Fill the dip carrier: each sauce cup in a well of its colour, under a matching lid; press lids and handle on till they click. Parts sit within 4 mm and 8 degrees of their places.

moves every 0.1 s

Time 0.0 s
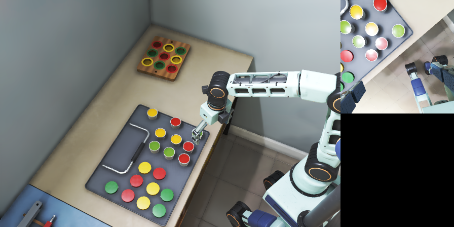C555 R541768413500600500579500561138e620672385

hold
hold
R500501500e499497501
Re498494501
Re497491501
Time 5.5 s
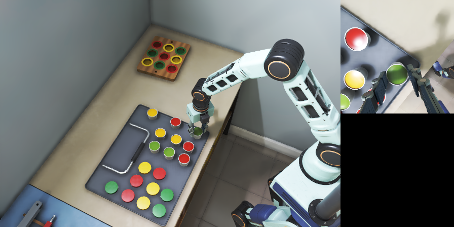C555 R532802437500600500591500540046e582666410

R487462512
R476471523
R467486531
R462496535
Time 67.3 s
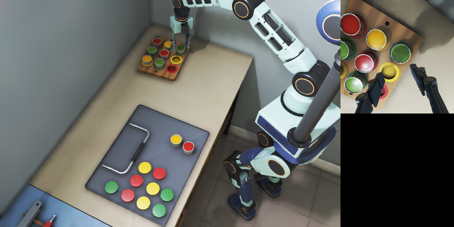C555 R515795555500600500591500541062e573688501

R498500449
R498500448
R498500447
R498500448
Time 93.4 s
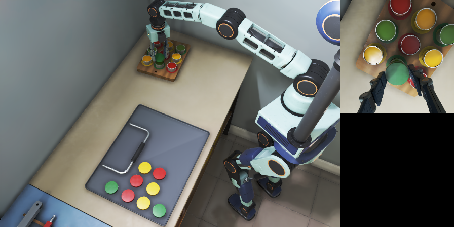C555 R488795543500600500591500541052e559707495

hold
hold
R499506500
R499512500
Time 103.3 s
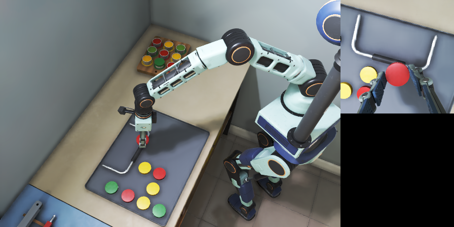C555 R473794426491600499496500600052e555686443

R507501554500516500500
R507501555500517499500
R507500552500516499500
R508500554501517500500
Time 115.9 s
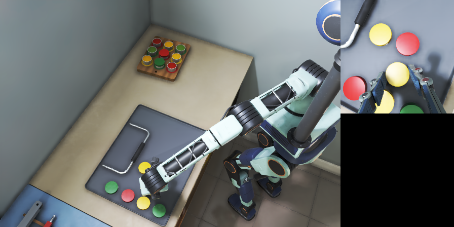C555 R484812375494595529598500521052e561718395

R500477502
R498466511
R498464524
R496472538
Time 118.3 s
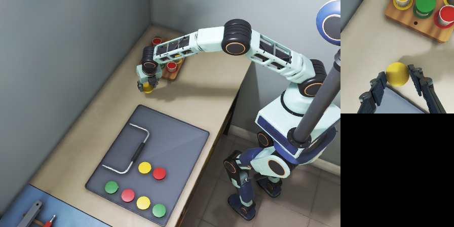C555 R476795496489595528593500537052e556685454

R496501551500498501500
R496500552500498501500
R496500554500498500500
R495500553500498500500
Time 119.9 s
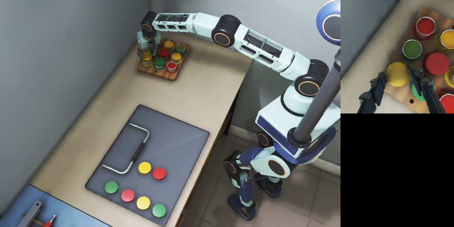C555 R473799548487595528591500541052e554708486

R500513500500500500510
R500507500
hold
hold
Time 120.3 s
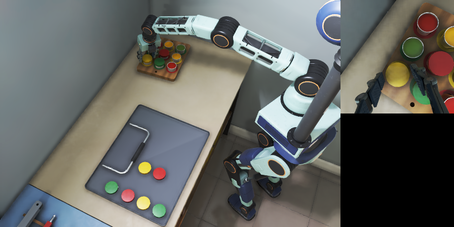C555 R473802548488595528591500541062e554710486

hold
hold
R500495500
R500490500
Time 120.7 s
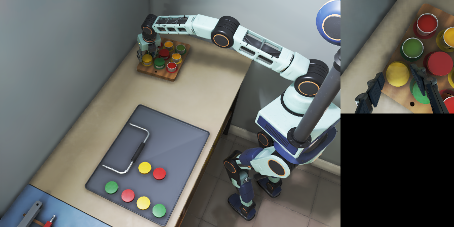C555 R473801548487595528591500541062e554709486

R498491503
R497496506
R498500505
hold
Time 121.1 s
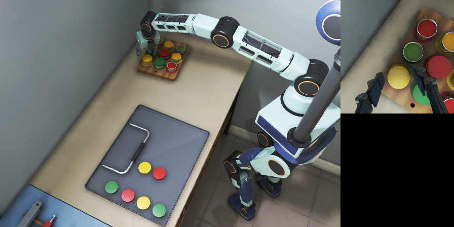C555 R472799550488595527591500541062e554711488

hold
R500500500500500500460
R500500500500500500460
R500500500500500500460
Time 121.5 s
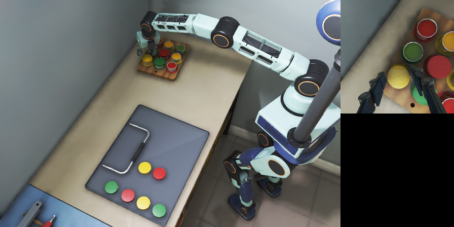C555 R472799550487595527591500541049e554711488

R500500500500500500460
R500500500500500500460
R500500500500500500471
hold
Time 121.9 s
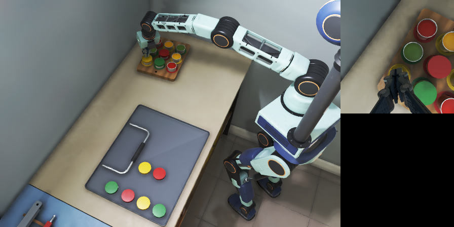C555 R472799550487595527591500541000e554711488

hold
R500502500
R500507500
R499511501
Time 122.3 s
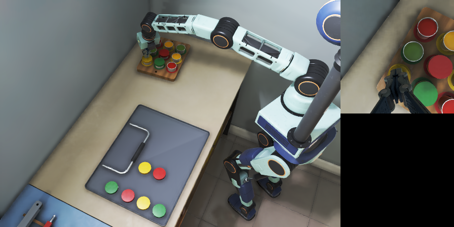C555 R472801550488595527591500541000e554712488

R499513501
R500516501
R500518501
R500519502
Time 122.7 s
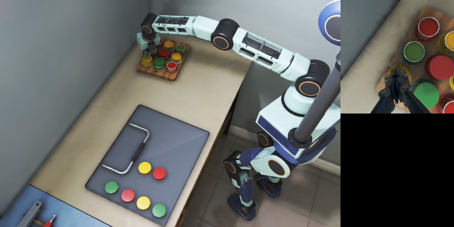C555 R472801550487595528591501541000e553713488

hold
hold
R500507501
R500495498500500499540
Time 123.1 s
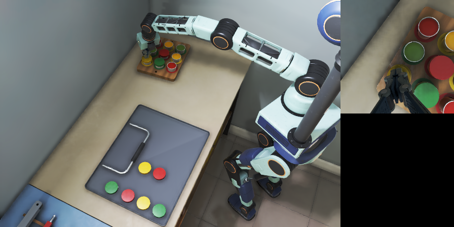C555 R471801550487595527591500541000e553713488

R502485482500500499540
R503478464500500500540
R505483451500501500540
R506495446499501499540
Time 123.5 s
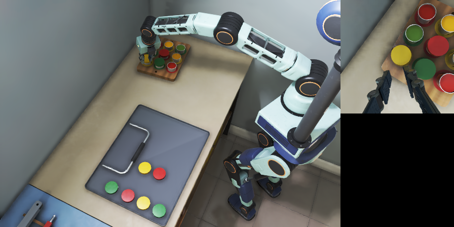C555 R473795536488595527591500541031e554699479

R507500445498500499528
R507500444497500499500
R506499445497501498500
R505500445497501498500
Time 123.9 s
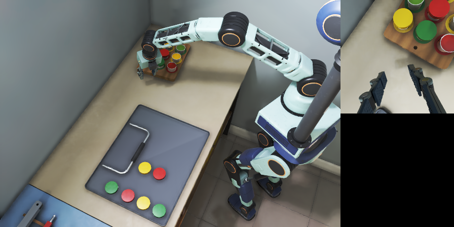C555 R475795509489597524592500540058e555688466

R506501444497501498500
R507500445497501498500
R506500444496500498500
R506500444496500498500
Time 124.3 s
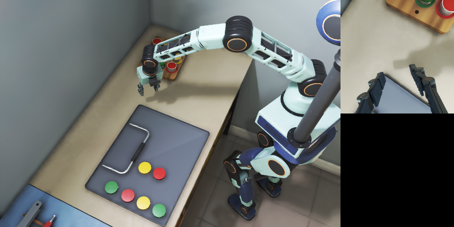C555 R478795484492598519592500539058e557683455

R506500444497501499500
R506500445497501499500
R507500445497500498500
R506500445497500498500
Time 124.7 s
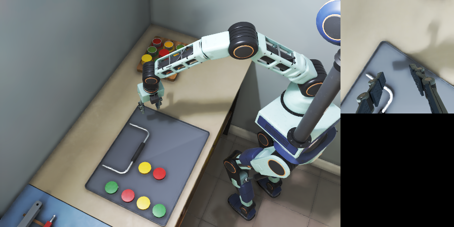C555 R480795459493599515592500539058e559680444

R506501445496501498500
R506500445496501499500
R507500444497500499500
R507500444497500498500
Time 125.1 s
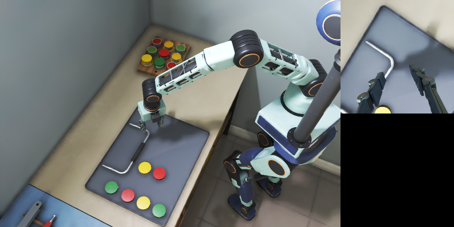C555 R483795435495599511593500538058e560680434

R506501443497501498500
R506501446497501499500
R506500444496500499500
R506500445496500499500
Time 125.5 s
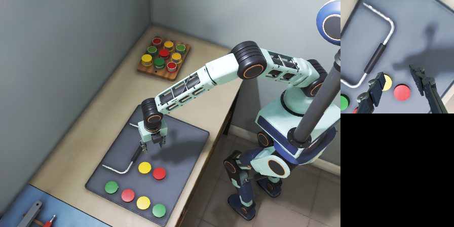C555 R485795410498600506593500537058e561683425

R507501445497501499500
R507500445497501499500
R506501444497500499500
R506503444497500499500
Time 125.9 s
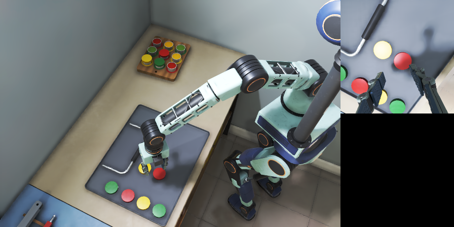C555 R487795386499600502593500536058e561688415

R507506444
R506509445
R506512449499500500500
R506514452
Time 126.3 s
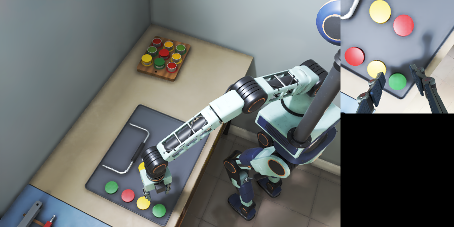C555 R490799363500600501593500536058e561699404

R504512463
R502509476499500500500
R501504489
hold
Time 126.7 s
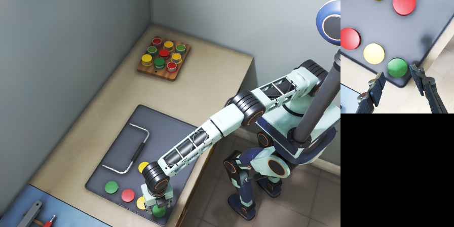C555 R491803353500600500593500536058e561709399

hold
hold
R499506500
R500513500
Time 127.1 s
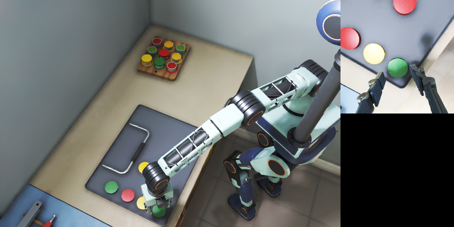C555 R490804353500600500593500536058e561709399

R500518501
R500519501
R500516500
R500511500
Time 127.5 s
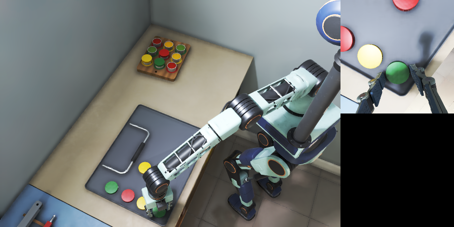C555 R490811354500600500593500536058e560713398

R500506500
hold
hold
R500499500500500500491
hold
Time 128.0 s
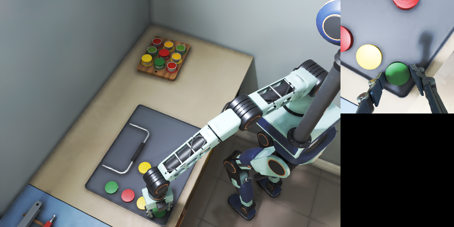C555 R491812354500600500593500536058e560714398

R500500500
hold
hold
hold
R500489500
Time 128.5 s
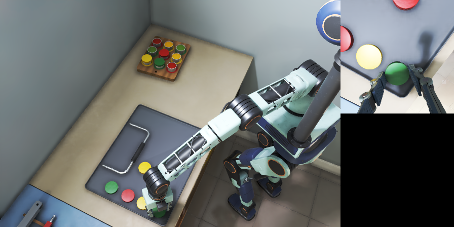C555 R491812354500600500593500536052e560714398

R500476502
R501463510
R502460521
R503467536
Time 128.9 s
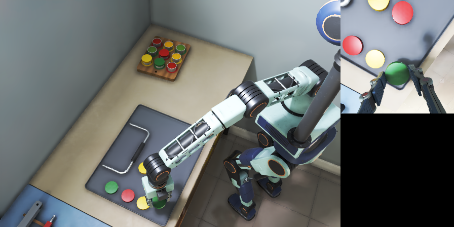C555 R491796360499600500593501536052e562701401

R505482548
R506493554
R506497555
R505500554
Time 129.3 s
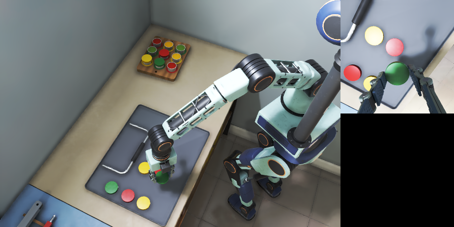C555 R494793384500600500593501536052e565684413

R505501555
R505500554
R506500555
R506500555500499500500
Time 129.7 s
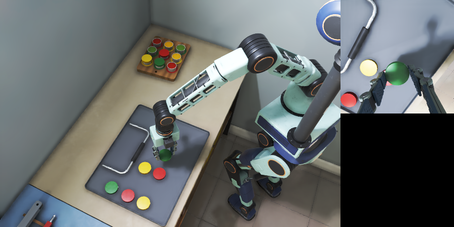C555 R497794408500600499593501536052e567675425

R505500555
R505500555
R505501555501499499500
R506500555
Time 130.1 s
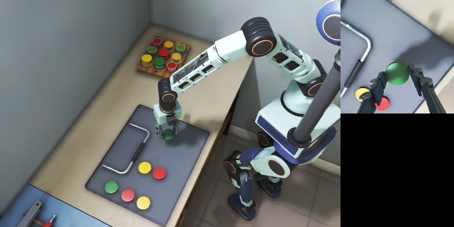C555 R500794429500600499593501538052e568670437

R506500555
R505500556
R505501555
R506500556
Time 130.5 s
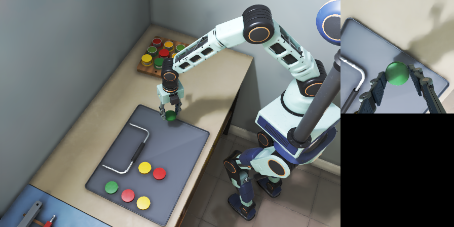C555 R503794456500600500593500538052e569668449

R506500555500499500500
R506500556
R505501554
R505500554501500500500
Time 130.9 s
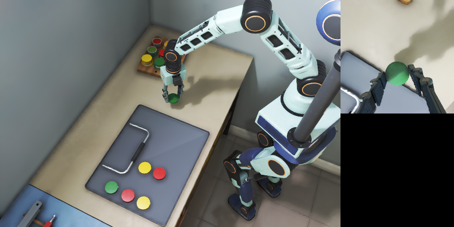C555 R506794481500600499592500539052e570668461

R506500556
R506501555
R505501555501499500500
R505500555
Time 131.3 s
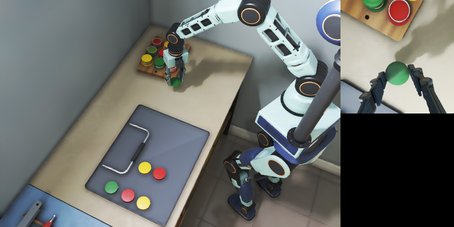C555 R508794505500600500592500540052e570671473

R506500555
R506501555500500500500
R506501555
R506501555
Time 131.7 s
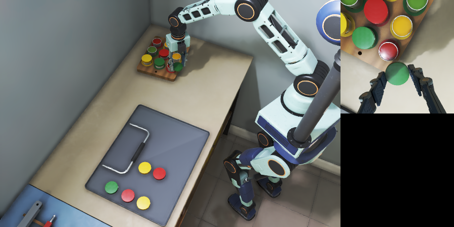C555 R511794527500600500592500540052e571677485

R506501554
R506500554501499501500
R505500554
R505501553
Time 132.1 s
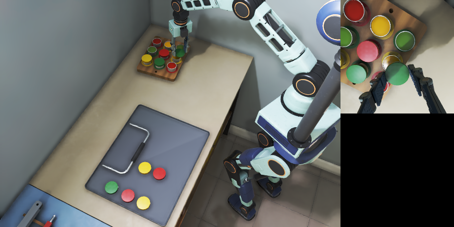C555 R514794553500600500591500541052e572686498

R505501549
R504501537
R503500524
R501500512
